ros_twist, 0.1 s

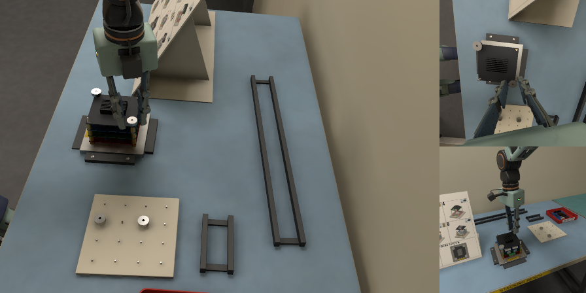R 462 103 99, 0 0 -100, 93 36 0, 28. Base. Camera 585 -499 675, 6 68 -73, 100 1 9

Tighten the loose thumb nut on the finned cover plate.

twist: {linear: {x: 0.000, y: 0.000, z: 0.000}, angular: {x: 0.01, y: 0.00, z: 2.04}}
gripper: {position: 0.028}
cmd_vel: {linear: {x: 0.000, y: 0.000}, angular: {z: 0.00}}
